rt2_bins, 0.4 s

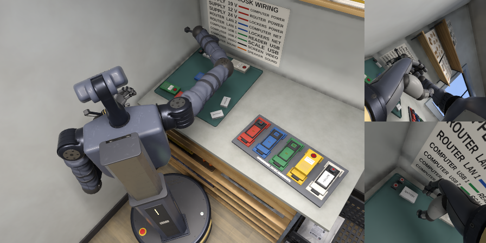R 658 -528 87, -1 1 -100, 60 -80 -1, 50, tips 15 14 124, 24 79 125, 7 80 125, -10 40 66, -22 39 59. L 268 -23 282, -52 -77 38, -85 41 -34, 52, tips 15 -14 124, 21 -80 125, 4 -80 125, -12 -81 122, -27 -83 109. Base. Camera -592 -191 1154, 59 -3 -80, -25 -96 -15

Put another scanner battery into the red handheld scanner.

0 158 131 104 127 128 125 121 128 128 128 128 128 128 128 128 128 128 128 128 128 128 128 128 128 128 128 128 128 117 128 128 128 128 128 128 128 128 128 128 128 128 128 128 128 128 128 128
